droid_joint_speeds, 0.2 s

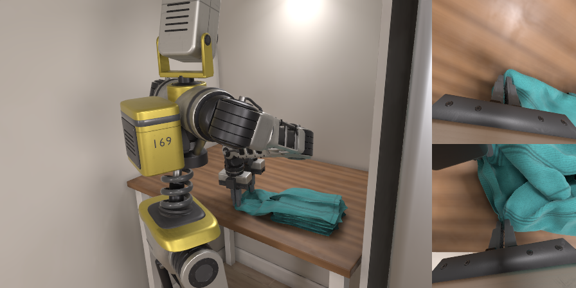R joints 65 -16 -110 82 -114 74 -109, 258 153 823, 3 2 -100, 56 -83 0, 5. L joints 72 52 -109 108 69 -62 -84, 363 225 823, -2 -2 -100, 56 -83 1, 5. Torso joints 482. Base. Camera -301 -841 1424, 42 85 -31, 89 -46 -6

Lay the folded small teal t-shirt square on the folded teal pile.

[0.08, 0.03, 0.06, 0.13, 0.04, 0.07, 0.05, 1.00, 0.07, 0.02, 0.04, 0.09, 0.04, -0.12, 0.04, 1.00, 0.001, 0.000, 0.000, 0.00]
